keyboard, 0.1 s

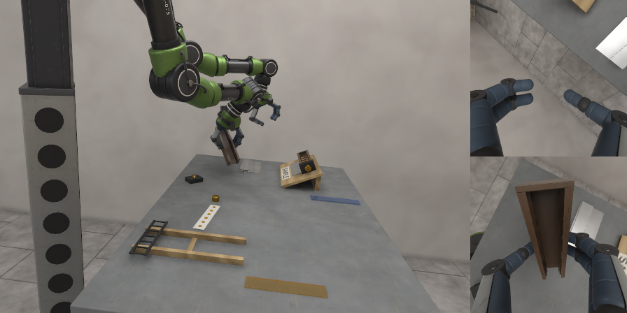R -11 305 1261, -2 89 46, 92 -17 36, 37, tips 0 -25 144, 12 30 146, -12 30 146. L 164 248 1485, 41 90 18, -82 44 -37, 42, tips 0 30 129, 12 -29 130, -12 -29 130. Base. Camera 408, 2 27 96, 100 -7 0

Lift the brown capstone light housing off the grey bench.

R> d3 r1 s1 i4 q7 l5 x15
